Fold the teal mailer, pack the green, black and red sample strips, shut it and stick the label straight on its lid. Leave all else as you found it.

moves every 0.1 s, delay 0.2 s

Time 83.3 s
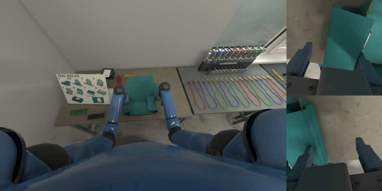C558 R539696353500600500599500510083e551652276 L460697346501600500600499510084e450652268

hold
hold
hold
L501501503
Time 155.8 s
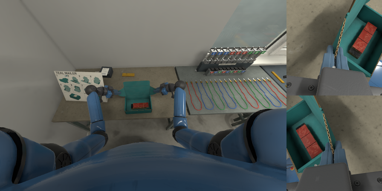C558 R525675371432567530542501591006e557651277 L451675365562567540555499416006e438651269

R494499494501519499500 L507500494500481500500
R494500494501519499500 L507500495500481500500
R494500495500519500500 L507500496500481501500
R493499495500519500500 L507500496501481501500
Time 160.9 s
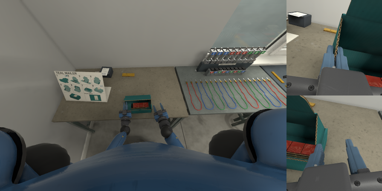C558 R530677338485532594592469525045e573645212 L462687348490501600600498510006e438653223

R497476507496492484500
R495475507496491484500
R495475507496491484500
R496475507496491484500
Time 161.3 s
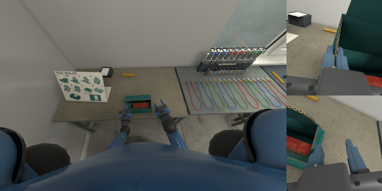C558 R530668341483540590580452537045e569646213 L462687348490501600600498510006e438653223

R495476507495492485500
R492479508495492485500
R488483507496492484500
R483488506496492484500
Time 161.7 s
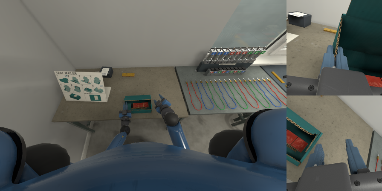C558 R528657344482550584561438550045e565650222 L462687348490501600600498510006e438653223

R477492505496491485500
R473496505495491485500
R470498504495492484500
R469499504496492484500
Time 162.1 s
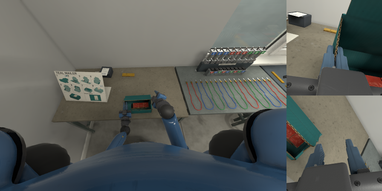C558 R520651346484559579537430561045e561654237 L462687348490501600600498510006e438653223

R471499504496492485500
R473500504496492487500
R476503501495493488500
R483510494494495490500
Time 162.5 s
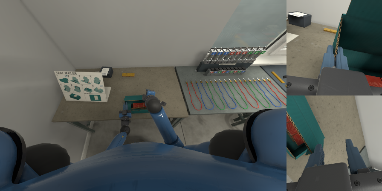C558 R507650348490568573511428568045e553655252 L462687348490501600600499510006e438653223

R489516489494496494500
R495518488494498497500
R500519490493500499500
R501523493493500500500
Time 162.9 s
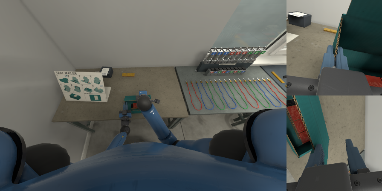C558 R499654346495574567495433574045e548655258 L462687348490501600600498510006e439653223

R500526497493500500500
R500527501493500500500
R500523504494500500500
R501513503
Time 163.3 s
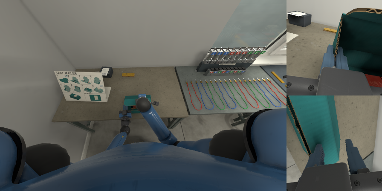C558 R499663343496581559494441581045e549655257 L462688348490502600600499510006e438653224

hold
R501502500
hold
L500500500500500500540
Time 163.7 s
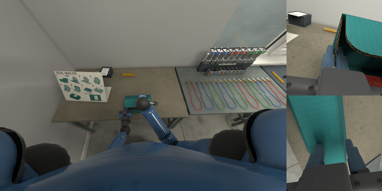C558 R499669343496584554493446584045e549655258 L462688348490502600600498510006e438653223

L500500500500500500540
L501499500500500500540
L501499500500500500540
L500500499500500500534
hold
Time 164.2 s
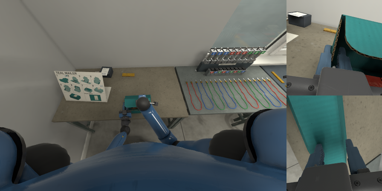C558 R499669343496584554493446584045e549655258 L462687348490501600600498510030e438653224

L500501500
hold
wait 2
L500500500
hold
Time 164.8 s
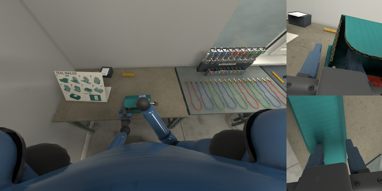C558 R499669343496584554493446584045e549655258 L462687348490501600600498510050e438653223

L500500499
L500500498
L500501492498499500500
L501504479491497499500
L499507471485495498500
L494507473482495498500
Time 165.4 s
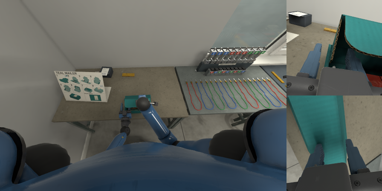C558 R498669343496584554493446584045e549655258 L462688346490502599599498510050e437652222

L487505481482496498500
L480502491482498498500
L475500498482499498500
L475498501484501498500
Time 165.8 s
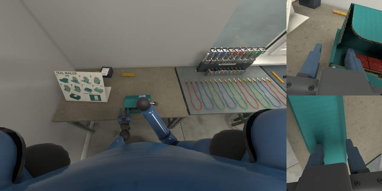C558 R499669343496584554493446584045e549655258 L460690335484527595598499517050e430649215

L479498504486504500500
L484498509490509502500
L487499513494511502500
L487498515495512503500
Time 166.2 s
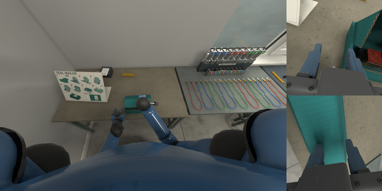C558 R499669343496584554493446584045e549655258 L449689335486550585599501516050e439648208

L487498516495514504500
L487498516495515504500
L488499518495516504500
L490500521495517504500
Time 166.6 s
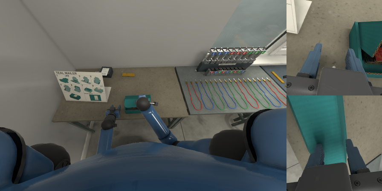C558 R498669343496584554493446584045e549655258 L443689341499557582600506497050e449650213

L493501523495517505500
L497502524495517505500
L500504524494517504500
L502505525494517504500
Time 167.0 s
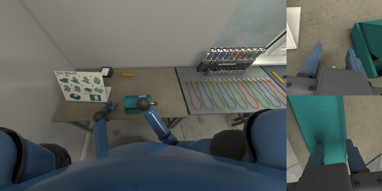C558 R498669343496584554493446584045e549655258 L438688350515563576595511472050e451654229

L503505526494517505500
L503505525494517505500
L503504525494517504500
L503505525495516504500
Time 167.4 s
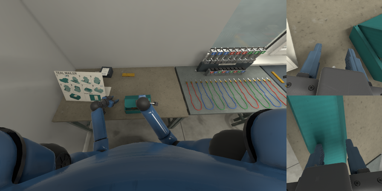C558 R499669343496584554493446584045e549655258 L438691361529571564584513447050e446655248

L503505525495516504500
L503505524494517505500
L502505524494516505500
L504505523495516504500
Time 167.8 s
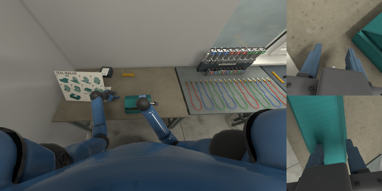C558 R499669343496584554493446584045e549655258 L440693372540578549566513426050e440652267

L510505521495516504500
L518507517495515504500
L532509511495514504500
L544511506495514504500
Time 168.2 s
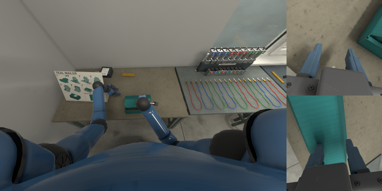C558 R499669343496584554493446584045e549655258 L442695382545584531544509411050e436643287

L549512504496513504500
L550512503496513504500
L551512503496513504500
L546511504496511503500
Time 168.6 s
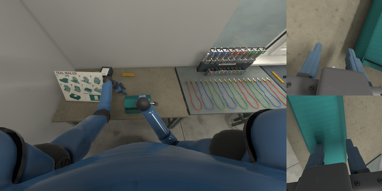C558 R499669343496584554493446584045e549655258 L460700386545588515524505403050e441636298

L526506502498506501500
L507501500500502500500
hold
L499500500500500500500
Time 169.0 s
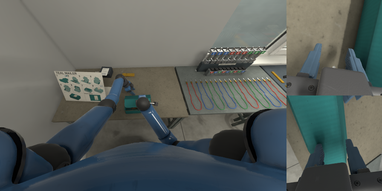C558 R498669343496584554493446584045e548655257 L478704387542591503508500400050e449627309

hold
hold
R500509507498501501500 L501500496
R500516512497502500500 L502500492500501500500
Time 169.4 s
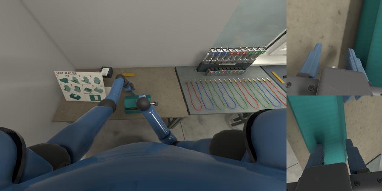C558 R499669343496584554493446584045e549655258 L478704387542591503508500400050e450627309

R500514512497501500500 L502500493
R499511509498500500500 L501500495
R499512505
R500514499
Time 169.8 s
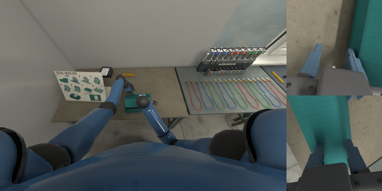C558 R499674346497586550494450586046e547655260 L478704385542591504507501400048e450630306

R500518496
R500520496
R500516501
R500511504
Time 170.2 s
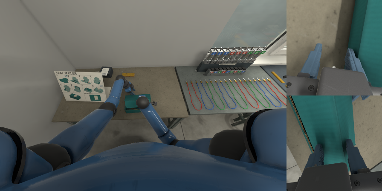C558 R498680346497587550494450587046e548655258 L478704384542591503507501400048e450630305

R500508505
R501508502
R501509500
R501511498
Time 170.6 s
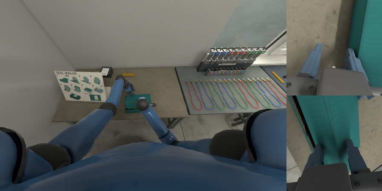C558 R498685347497587550494450587047e549655258 L478704384542591503506501400049e450630305

R501510497
R501509496
hold
R501502499499501501497
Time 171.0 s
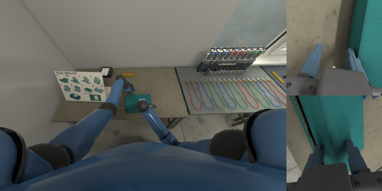C558 R498688345497587550494450586047e550655256 L478704384542591503507501400049e450630305

hold
R500501500500500500500
hold
hold
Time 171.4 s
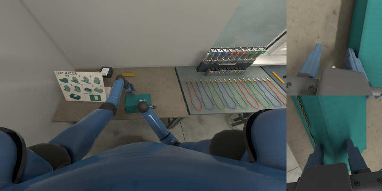C558 R499690345497587550494450587047e551655255 L478704384542591503507500400049e450630305

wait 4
R501502496496501500500
R501505492492501500500
R501507492488500500500
R501508494486500499500
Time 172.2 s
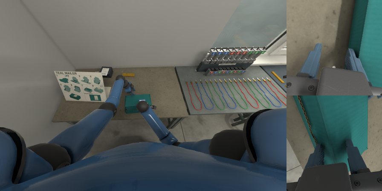C558 R499690344497589546494453588045e550655256 L479704384542591503507500400050e450630305

R500505497491500499500
hold
hold
R500500500
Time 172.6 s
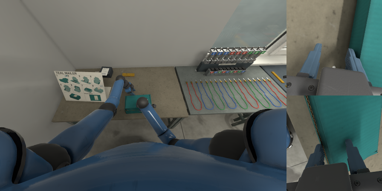C558 R499692341498594533494467594045e547654260 L479705384542591503507500400050e450631305

hold
hold
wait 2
R500505498493500500500
R501511496486500499500
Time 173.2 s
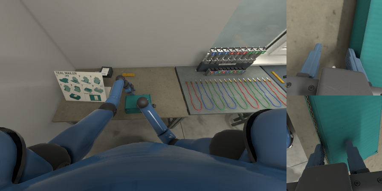C558 R499692342498594533494467594044e547654260 L478704384542591503507500400050e450631305

R501513496484500499500
R501513497485500499500 L500501500
R500511498489500499500
R500508499493500500500
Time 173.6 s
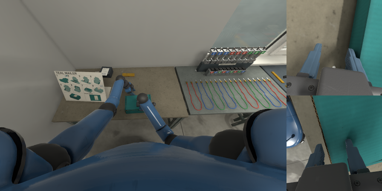C558 R499697340499599514493486599045e544653266 L479704384542591503507500400050e450631305

R500504499
hold
hold
hold
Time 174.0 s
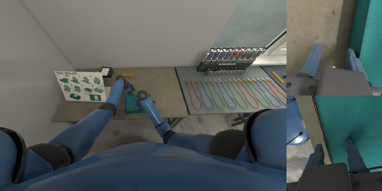C558 R499699341499600506493494600045e542652271 L478705384542591503507500400050e450631305

hold
R502487499499500500512 L499492508500500500478
R505471501501501500500 L498483514
R514469510507502502500 L499475509
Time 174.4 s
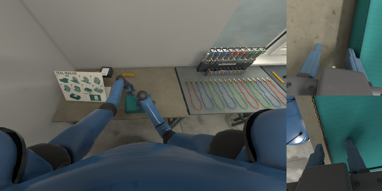C558 R499698340499600506493494600045e542652270 L478704384542591503507500400050e450631305

R525477516512502504500 L500470500
R531481519515502506500 L500468496
R534482520516503506500 L500469494
R535483521517503505500 L497476488501500501500
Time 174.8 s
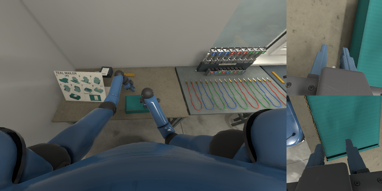C558 R507686345495598519496481598044e545653267 L478693387542591503507500400028e450629306

R534484522517503505500 L494483483503500501500
R533487524517503506500 L491491477504500501500
R531491525517503506500 L488496472504500501500
R530496528517503505500 L487498470504500502500
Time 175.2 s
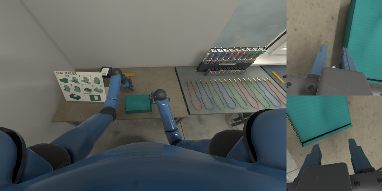C558 R522679355487589543503457590056e551655259 L476683381541591507507504400028e449635299

R530500531517503505500 L488498470505500502500
R529503532517503506500 L488499470505500502500
R529504532517503506500 L488500470505500502500
R529504532517503506500 L488499470505500502500
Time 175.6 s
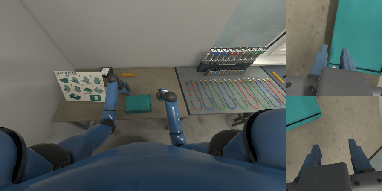C558 R536678368482574565512436576056e554655254 L471682368538591514507512401028e448645284

R528504532517503506500 L487498470505500502500
R528504532517503506500 L487498470505500502500
R529504532517503505500 L488499470505500502500
R529504532517503505500 L488499470505500502500
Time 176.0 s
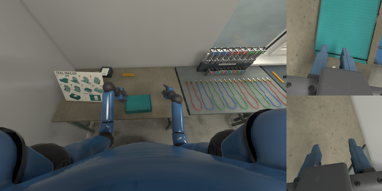C558 R548679382479553582522421557056e555655254 L465681354535591521507520402028e447652268

R527503529516503506500 L489499472504500502500
R517502518510502504500 L493499483503500501500
R506501506 L498500495501500500500
L500500500
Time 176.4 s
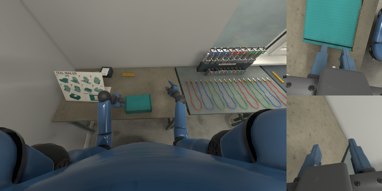C558 R561681395480531593531412536056e556655262 L460680342532590528506527404028e446655252

hold
hold
hold
B501501502
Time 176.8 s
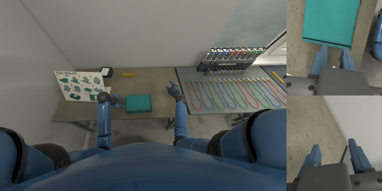C558 R561681396480530593531412535056e557654263 L460680341533590528506528404028e447655250

B505503509
B511506520
B517509530
B522513538
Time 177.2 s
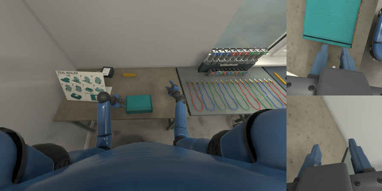C558 R561681396479529593531412535056e557654263 L460680342532590528506528404028e446655251

B526516546
B530518554
B532519559
B534521563
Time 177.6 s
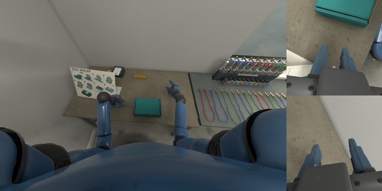C558 R561681396479530593531412535056e558654260 L460680341532590528506528404028e448655250

B535522565
B535522566
B535522565
B534521562
